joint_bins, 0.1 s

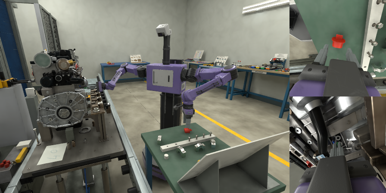R joints 74 113 79 126 -45 68 25, 444 -610 243, 76 -65 0, 17 20 -97, 3. L joints 134 73 26 129 64 79 -32, 378 305 70, -1 0 -100, 86 51 0, 60. Torso joints 668. Base. Camera 1359 552 587, -82 -49 -30, -51 86 -2

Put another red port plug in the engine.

129 124 128 122 130 125 129 0 121 125 129 126 127 121 132 163 128 128 128 128
